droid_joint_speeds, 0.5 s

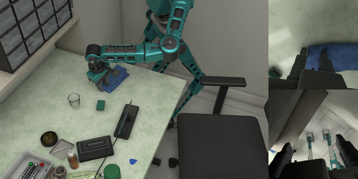R joints 113 3 -102 59 -65 93 -126, 518 3 1032, 0 0 -100, 0 -100 0, 94. L joints 55 52 -59 80 77 -94 -37, 472 342 776, -13 -8 -99, -85 -50 15, 29. Torso joints 132. Camera 666 1241 1710, -24 -64 -73, -93 36 -1

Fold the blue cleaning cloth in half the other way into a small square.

[0.00, 0.00, 0.00, 0.00, 0.00, 0.00, 0.00, 0.00, 0.00, 0.00, 0.00, 0.00, 0.00, 0.00, 0.00, 1.00, 0.000]
